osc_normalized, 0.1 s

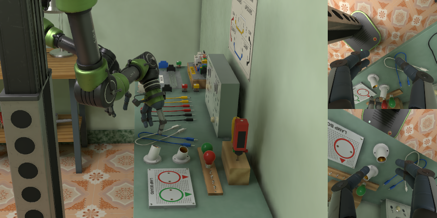R 295 104 136, 0 0 -100, -52 86 0, 58, tips 0 -38 146, 12 37 146, -12 37 146. L 159 261 136, 0 0 -100, 68 74 0, 57, tips 0 38 145, 12 -36 146, -12 -36 146. Base. Camera 227 -1396 906, 6 91 -42, 100 -6 1

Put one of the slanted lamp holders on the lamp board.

[0.006, -0.004, -0.001, 0.000, 0.000, 0.000, 0.08, 0.000, 0.000, 0.000, 0.000, 0.000, 0.000, 0.000, 0.000, 0.000, 0.006, -0.004, 0.000, 0.000, 0.000, 0.000, 0.09, 0.000, 0.000, 0.000, 0.000, 0.000, 0.000, 0.000, 0.000, 0.000, 0.000, 0.000, 0.000]
